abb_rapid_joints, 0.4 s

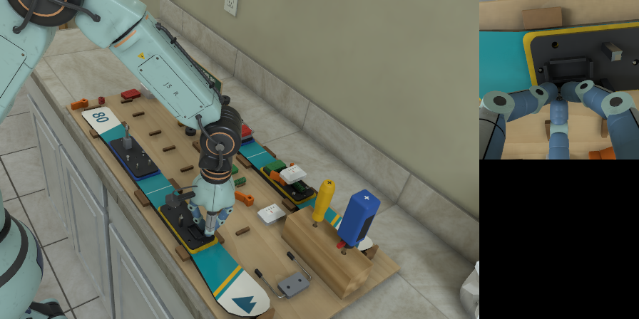R joints 33 20 110 6 44 -92, 369 -245 54, 0 0 -100, 58 82 0, 5, tips 0 -10 146, 9 5 147, -9 5 147. Torso joints 279. Base. Camera -33 -741 750, 53 58 -62, 80 -59 13
MoveAbsJ [33.2,19.6,110.5,6.4,43.7,-92.3], vmax, fine, tool0;
g_MoveTo 5.2;
Set_thumb [0.0,-10.3,146.3];
Set_index [9.2,5.4,146.6];
Set_middle [-9.4,5.4,146.7];
Set_torso [278.8];
Set_base [0.0,0.0,0.0];

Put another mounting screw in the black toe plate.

Set_thumb [0.0,-11.8,146.3];
Set_index [9.8,5.9,146.6];
Set_middle [-9.9,5.9,146.7];
Set_base [-0.1,0.0,0.0];
